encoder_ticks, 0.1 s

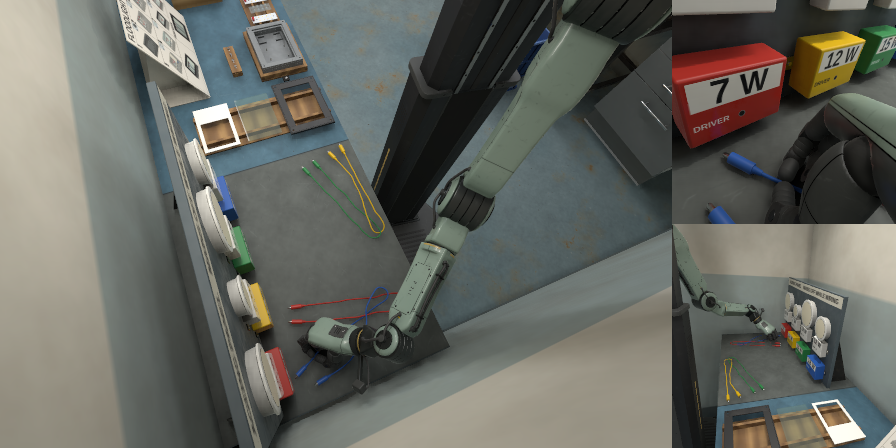R joints 42 19 58 -45 -66 121, 425 -501 -2, 28 -33 -90, -77 -64 0, 0, tips 22 43 129, 25 64 131, 8 52 89, -13 48 79. Torso joints 744. Base. Camera 430 -509 946, -35 15 -92, 24 97 7
2530,2264,2713,1535,1301,3430,0,22,43,129,25,64,131,8,52,89,-13,48,79,744,0,0,2048

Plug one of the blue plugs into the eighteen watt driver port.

2527,2243,2750,1539,1288,3420,0,22,48,129,26,60,130,8,52,90,-14,48,79,744,0,0,2048
